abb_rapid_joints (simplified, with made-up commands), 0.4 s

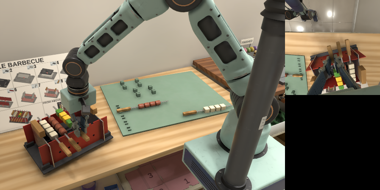R joints -59 32 -4 101 -7 41 45, 354 426 997, 16 4 -99, -28 96 -1, 13. Torso joints 420. Base. Camera -366 534 1575, 76 -37 -53, -43 -90 1
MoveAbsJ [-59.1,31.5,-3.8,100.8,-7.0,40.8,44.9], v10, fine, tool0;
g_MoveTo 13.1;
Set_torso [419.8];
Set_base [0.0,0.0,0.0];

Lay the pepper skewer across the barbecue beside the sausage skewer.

MoveAbsJ [-59.1,31.8,-3.9,101.6,-7.2,39.3,45.2], v10, fine, tool0;
g_MoveTo 0.3;
Set_base [0.0,-0.2,0.0];
